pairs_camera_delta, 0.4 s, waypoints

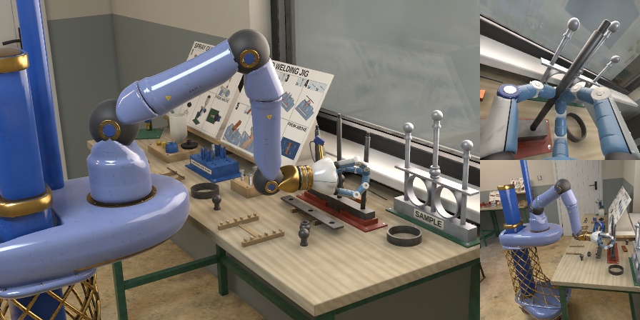R 314 34 1720, 98 -5 18, 19 29 -94, 5, tips 0 -16 132, 4 5 132, -7 5 132. Base. Camera 710, -5 -95 -31

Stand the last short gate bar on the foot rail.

position x=-4 y=+15 z=+4 rotation rx=+0.4 ry=+0.4 rz=-1.4 grip=-5 thumb thumb_x=+0 thumb_y=+13 thumb_z=-9 index index_x=-15 index_y=-11 index_z=-15 middle middle_x=+14 middle_y=-10 middle_z=-13
